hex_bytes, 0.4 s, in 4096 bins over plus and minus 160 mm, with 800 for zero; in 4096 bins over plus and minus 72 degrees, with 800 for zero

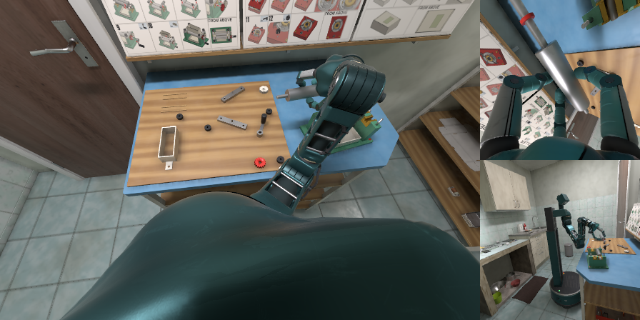R 201 350 429, -17 74 65, -75 32 -57, 34, tips 0 -21 150, 30 17 153, -18 10 149. Base. Camera 534, 0 88 47, 100 0 0

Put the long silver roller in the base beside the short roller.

AA06A475081A7B27E8DE2800800800800800800800800800800800800
